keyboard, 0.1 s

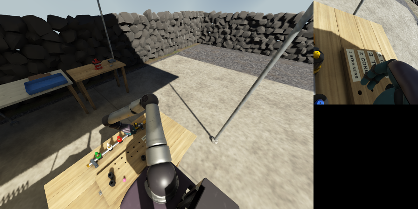R -224 773 489, 1 100 1, 99 -2 13, 48, tips 15 15 124, 24 78 126, 6 78 125, -10 40 66, -21 39 60. Base. Camera 887, 0 68 74, 100 0 0

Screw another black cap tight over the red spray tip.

> d7 f2 s9 q12 x1
